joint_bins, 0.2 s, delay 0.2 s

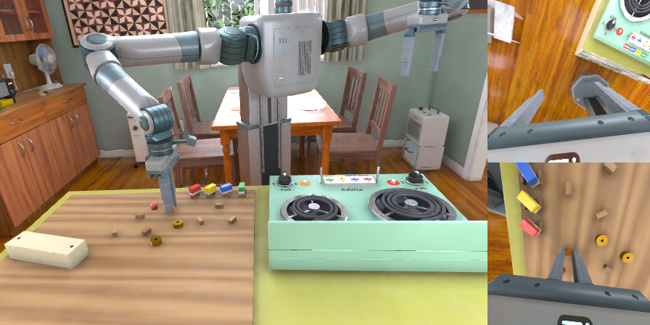R joints 65 98 -93 117 -101 64 -35, 336 -591 28, 0 0 -100, 83 -56 0, 18. L joints 109 54 -86 125 -69 99 -107, 459 261 330, 0 0 -100, 0 -100 0, 128. Torso joints 776. Base. Camera 1165 -752 507, -82 40 -40, 46 89 -5

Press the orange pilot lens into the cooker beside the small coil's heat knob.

141 132 132 134 134 144 128 0 128 128 128 128 128 128 128 255 128 128 128 128
